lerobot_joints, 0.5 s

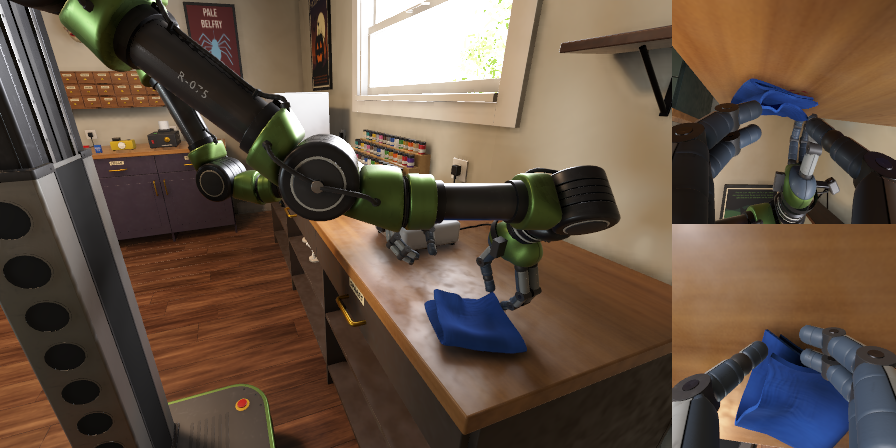R joints 22 43 47 -134 105 -112, 677 -352 906, 9 14 -99, 8 -99 -13, 27, tips 0 -23 145, 12 22 147, -12 22 147. L joints -33 17 82 1 -37 -117, 596 -207 938, 14 -78 -61, 98 17 0, 38, tips 0 28 145, 12 -27 147, -12 -27 146. Torso joints 665. Camera 232 -733 1257, 29 88 -38, 95 -32 -2
{"right_j1.pos": 21.6, "right_j2.pos": 42.8, "right_j3.pos": 47.1, "right_j4.pos": -134.2, "right_j5.pos": 105.0, "right_j6.pos": -111.8, "right_grip.pos": 22, "right_thumb_x.pos": 0.0, "right_thumb_y.pos": -22.7, "right_thumb_z.pos": 145.2, "right_index_x.pos": 11.5, "right_index_y.pos": 21.8, "right_index_z.pos": 146.8, "right_middle_x.pos": -11.5, "right_middle_y.pos": 21.6, "right_middle_z.pos": 146.6, "left_j1.pos": -32.7, "left_j2.pos": 17.1, "left_j3.pos": 82.0, "left_j4.pos": 0.7, "left_j5.pos": -36.9, "left_j6.pos": -117.5, "left_grip.pos": 30, "left_thumb_x.pos": 0.0, "left_thumb_y.pos": 28.1, "left_thumb_z.pos": 145.2, "left_index_x.pos": 11.5, "left_index_y.pos": -27.1, "left_index_z.pos": 146.6, "left_middle_x.pos": -11.5, "left_middle_y.pos": -27.1, "left_middle_z.pos": 146.5, "t1.pos": 665.4}

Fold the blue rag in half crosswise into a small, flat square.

{"right_j1.pos": 21.6, "right_j2.pos": 44.6, "right_j3.pos": 44.4, "right_j4.pos": -134.3, "right_j5.pos": 104.4, "right_j6.pos": -112.4, "right_grip.pos": 31, "right_thumb_x.pos": 0.0, "right_thumb_y.pos": -31.8, "right_thumb_z.pos": 145.2, "right_index_x.pos": 11.5, "right_index_y.pos": 30.9, "right_index_z.pos": 146.8, "right_middle_x.pos": -11.5, "right_middle_y.pos": 30.7, "right_middle_z.pos": 146.6, "left_j1.pos": -32.7, "left_j2.pos": 17.1, "left_j3.pos": 82.0, "left_j4.pos": 0.7, "left_j5.pos": -36.9, "left_j6.pos": -117.5, "left_grip.pos": 30, "left_thumb_x.pos": 0.0, "left_thumb_y.pos": 29.1, "left_thumb_z.pos": 145.2, "left_index_x.pos": 11.5, "left_index_y.pos": -27.8, "left_index_z.pos": 146.4, "left_middle_x.pos": -11.5, "left_middle_y.pos": -27.2, "left_middle_z.pos": 146.4, "t1.pos": 665.5}
